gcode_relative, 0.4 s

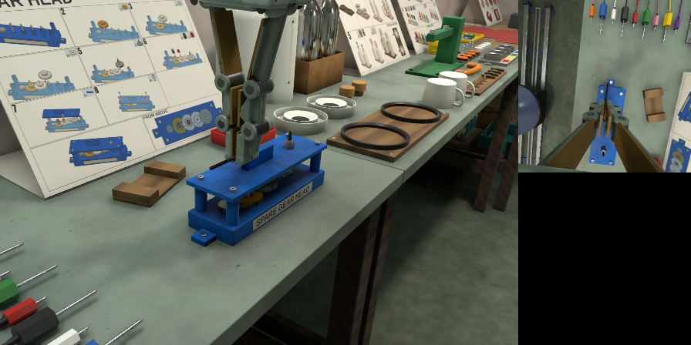R 797 354 119, 0 0 -100, 100 2 0, 3. Base. Camera 464 774 331, 53 -73 -42, -80 -60 4

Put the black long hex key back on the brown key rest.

G91 G1 X-3.7 Y0.1 Z-10.2 A0.0 B0.0 C0.0 S0.4
M100 (base) 0.0 0.1 0.0
